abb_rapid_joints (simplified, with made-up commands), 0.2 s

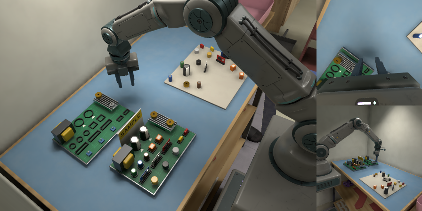R joints -2 48 -3 75 3 57 45, 683 -2 89, 0 0 -100, -73 -68 0, 36. Torso joints 458. Base. Camera 164 503 774, 39 -52 -76, -84 -54 -6
MoveAbsJ [-1.7,48.4,-3.2,75.0,2.8,56.6,45.1], v10, fine, tool0;
g_MoveTo 36.0;
Set_torso [458.3];
Set_base [0.0,0.0,0.0];

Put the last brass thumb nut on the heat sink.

MoveAbsJ [2.9,45.7,1.3,80.2,-1.2,54.1,26.3], v150, fine, tool0;
Set_base [0.2,0.0,0.0];
